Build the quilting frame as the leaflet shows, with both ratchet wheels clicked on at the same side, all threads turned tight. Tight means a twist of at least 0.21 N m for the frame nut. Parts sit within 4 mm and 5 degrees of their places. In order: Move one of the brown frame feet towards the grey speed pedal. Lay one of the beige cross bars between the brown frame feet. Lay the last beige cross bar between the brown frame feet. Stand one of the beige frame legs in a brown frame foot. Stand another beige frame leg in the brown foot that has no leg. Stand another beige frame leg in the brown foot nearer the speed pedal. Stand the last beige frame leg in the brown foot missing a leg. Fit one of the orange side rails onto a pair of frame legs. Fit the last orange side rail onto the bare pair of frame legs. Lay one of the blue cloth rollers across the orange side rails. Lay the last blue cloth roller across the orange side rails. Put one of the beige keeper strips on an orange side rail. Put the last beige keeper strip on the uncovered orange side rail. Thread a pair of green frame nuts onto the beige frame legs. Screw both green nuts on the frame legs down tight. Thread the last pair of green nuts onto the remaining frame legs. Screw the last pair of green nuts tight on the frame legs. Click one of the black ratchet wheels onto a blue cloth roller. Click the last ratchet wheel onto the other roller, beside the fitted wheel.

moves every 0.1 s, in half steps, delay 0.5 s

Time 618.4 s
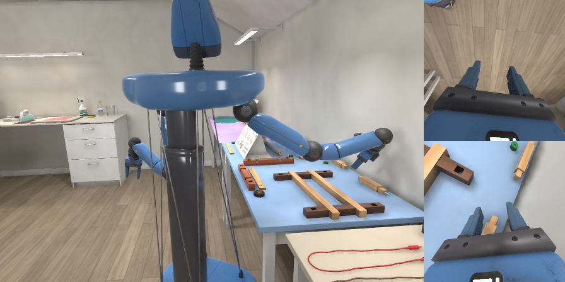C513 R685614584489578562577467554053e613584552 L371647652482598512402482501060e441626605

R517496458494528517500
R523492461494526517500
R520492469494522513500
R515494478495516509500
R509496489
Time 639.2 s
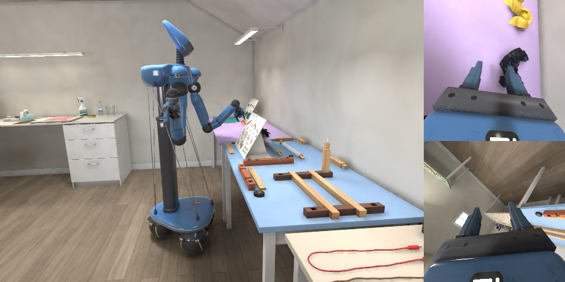C513 R443558599500565424554564554061e444592678 L568597880528570565594466496052e487605837

hold
hold
hold
hold
L515502492502508502500
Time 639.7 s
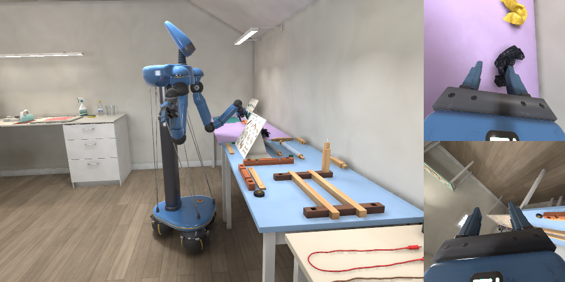C513 R440558605497565424556564552061e443592684 L573597881530571564594466493052e493605842

L531504478504516503500
L545508466506524503500
L556510457505530505500
L563510454505532507500
L565510453507534505500
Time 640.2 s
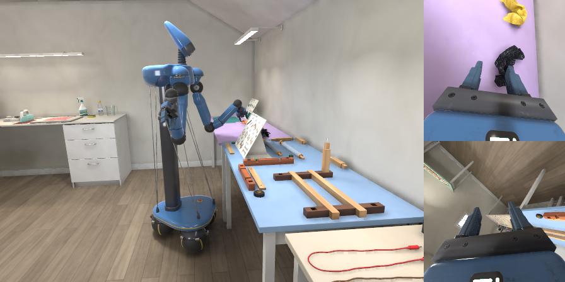C513 R440558604498565424556564553061e443592684 L573597881531570564594466492052e492605842

L564512450507534505500
L564512450505534505500
L564510448505534505500
L562510448507534505500
L562510448507536505500
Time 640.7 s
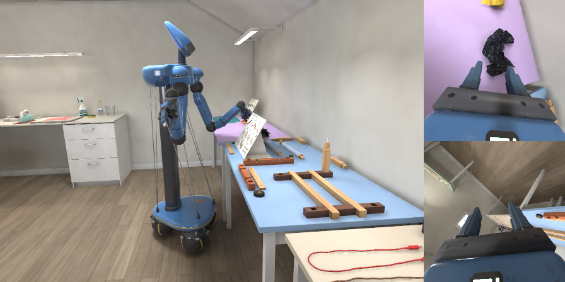C513 R439558604498565424556564553061e443592684 L588599870543569558590471467052e496603840

L562512448507536505500
L562512448508534503500
L562512448506534503500
L560512446505534505500
L560512446507534505500
